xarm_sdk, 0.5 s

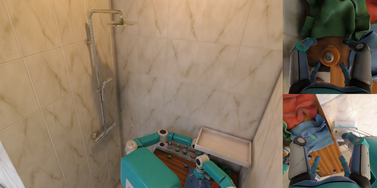R 302 -233 187, 0 0 -100, -71 70 0, 81, tips 0 -47 123, 47 0 123, 0 47 123, -47 0 123. L 583 -105 53, 22 -37 -90, -39 -88 27, 86, tips 0 50 123, 51 0 123, 0 -50 123, -51 0 123. Base. Camera -506 -622 1357, 53 69 -49, 79 -61 0
right.set_servo_cartesian([302.1, -232.8, 186.5, 179.9, -0.1, -134.7])
right.set_gripper_position(547)
right.move_thumb(0.0, -47.5, 123.3)
right.move_index(47.1, 0.0, 123.0)
right.move_middle(0.0, 47.1, 123.0)
right.move_ring(-47.5, 0.0, 123.3)
left.set_servo_cartesian([582.9, -105.4, 53.1, 163.5, -19.6, -17.9])
left.set_gripper_position(579)
left.move_thumb(0.0, 49.8, 123.0)
left.move_index(50.5, 0.0, 123.4)
left.move_middle(0.0, -49.6, 123.2)
left.move_ring(-50.8, 0.0, 123.4)
base.move(0.0, 0.0, 0.0)

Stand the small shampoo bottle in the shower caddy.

right.set_servo_cartesian([302.0, -232.8, 186.5, 179.9, -0.2, -134.7])
right.set_gripper_position(549)
right.move_thumb(0.0, -47.9, 123.5)
right.move_index(47.2, 0.0, 123.5)
right.move_middle(0.0, 47.2, 123.5)
right.move_ring(-47.8, 0.0, 123.4)
left.set_servo_cartesian([583.1, -105.4, 53.2, 163.5, -19.7, -17.9])
left.set_gripper_position(494)
left.move_thumb(0.0, 45.2, 123.0)
left.move_index(42.1, 0.0, 123.4)
left.move_middle(0.0, -40.5, 123.2)
left.move_ring(-41.8, 0.0, 123.3)
base.move(0.2, 0.0, 0.0)
